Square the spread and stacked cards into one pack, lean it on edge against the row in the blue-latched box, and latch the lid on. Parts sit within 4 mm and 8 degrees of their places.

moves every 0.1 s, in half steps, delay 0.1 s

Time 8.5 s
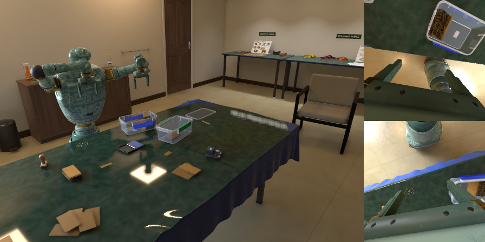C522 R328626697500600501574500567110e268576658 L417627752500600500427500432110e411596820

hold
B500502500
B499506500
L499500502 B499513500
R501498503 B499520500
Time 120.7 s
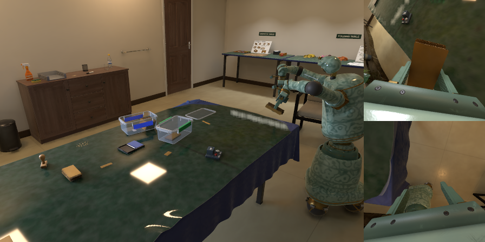C522 R714656793500600500532500595080e769614837 L661652673445572458514557581064e700600626

B501495503
B502494504
B502492505
B502491505
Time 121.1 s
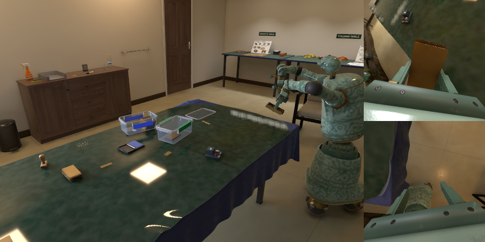C522 R713656794500600500531500595080e768614839 L662652674445572457513557581064e701600627

B502490506
B503490506
B503490506
B503490506
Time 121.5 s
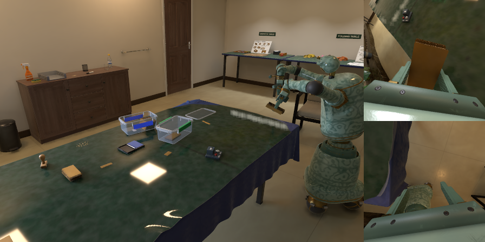C522 R712656796500600500529500596080e767614842 L663652676446572457511557581064e703600629

B502490506
B502490506
B502491505
B503492505
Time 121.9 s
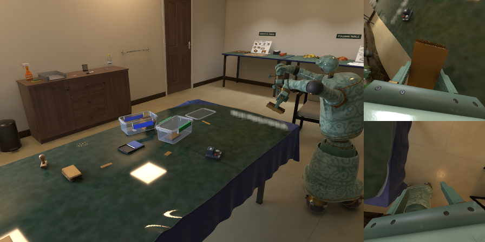C522 R711656799500600500528500596080e765614846 L664652677447572456510557581064e705600631

B502493505
B501494504
B501495502
B501497502
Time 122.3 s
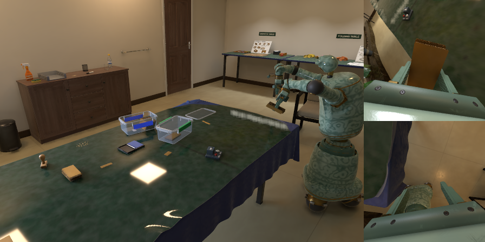C522 R711656800500600500526500596080e764614848 L665652678447572455509557581064e706600633

hold
B500499501
B501498501
B501497501
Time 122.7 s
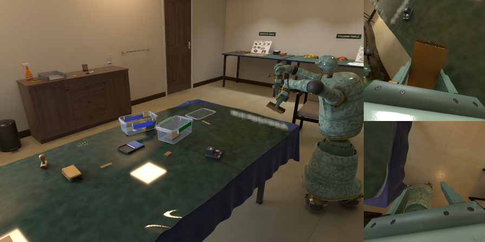C522 R710656801500600500526500597080e763614849 L665652678448572455509557581064e706600634

B501496502
B501494503
B502493504
B502492505
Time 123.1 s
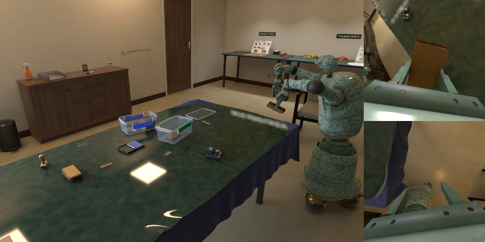C522 R710656802500600500525500597080e762614850 L666652680448572454508557581064e707600635

B502491506
B503490506
B503490506
B503490506
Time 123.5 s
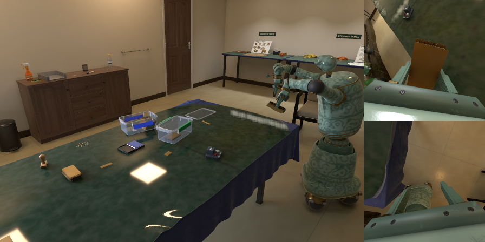C522 R709656804500600500524500597080e761614853 L667652681449572454507557582064e709600637

B502490506
B502490506
B503490506
B503491506
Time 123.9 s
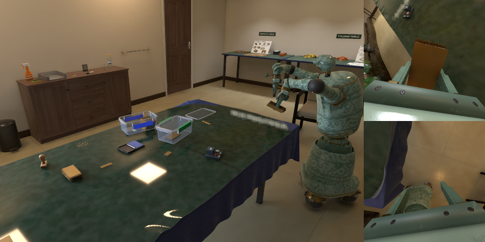C522 R708656807500600500522500598080e759614856 L668651683449572453505557582064e711600639

B502492505
B501493504
B501494503
B501496502
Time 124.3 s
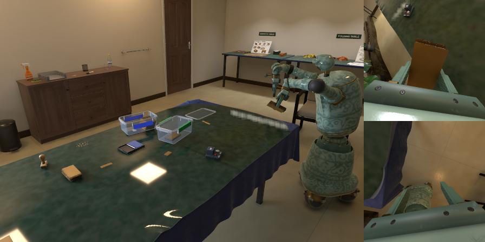C522 R707656808500600500521500598080e757614859 L668652684450572452504557582064e712600641

B501497502
hold
hold
B501499501
